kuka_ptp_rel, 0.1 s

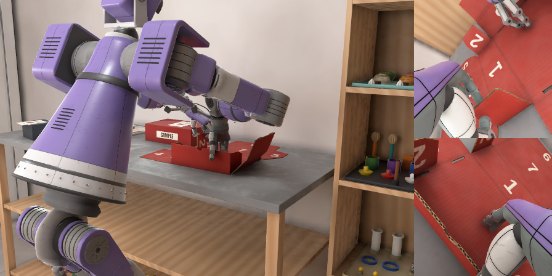R joints 90 28 -81 99 56 -81 50, 470 -33 37, -34 -14 -93, 87 32 -37, 96, tips 15 -9 123, 24 106 124, 6 104 124, -10 40 66. L joints 87 30 -59 55 95 -59 -80, 655 146 59, 31 -1 -95, -12 99 -5, 11, tips 17 -27 107, 18 -62 108, 6 -43 74, -10 -40 66. Torso joints 439. Base. Camera -741 -844 433, 80 56 -21, 58 -82 1

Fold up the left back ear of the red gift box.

L: PTP_REL {A1 0.20, A2 -0.02, A3 -0.22, A4 0.16, A5 -0.45, A6 0.03, A7 0.23}
L: GRIP(5.6)
L: SET_thumb({thumb_x 0.3, thumb_y -1.0, thumb_z 0.1})
L: SET_index({index_x 0.3, index_y 1.4, index_z 0.0})
